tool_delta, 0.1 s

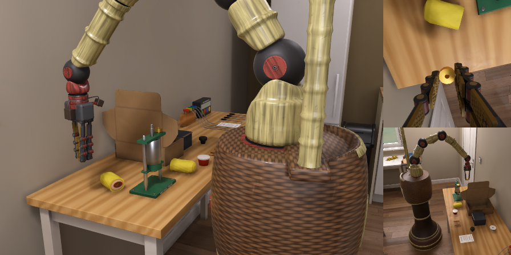R -373 404 1153, -2 100 1, 80 2 -60, 27. Base. Camera 1432, 0 26 96, 100 1 0

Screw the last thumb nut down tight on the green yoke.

R523519453498500466494
